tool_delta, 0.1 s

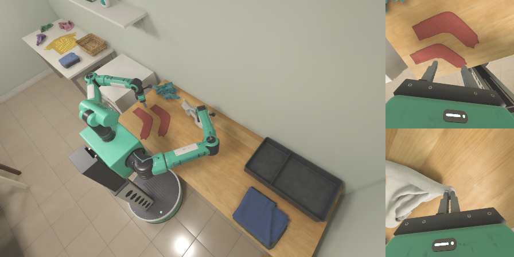R -19 1311 857, 2 100 0, 17 0 -98, 6. L -488 1123 973, 0 100 -1, 32 -1 -95, 61. Base. Camera 1415, -7 84 53, 100 8 0

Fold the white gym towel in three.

R499515498499498515502 L500500500500500500500 B500500500
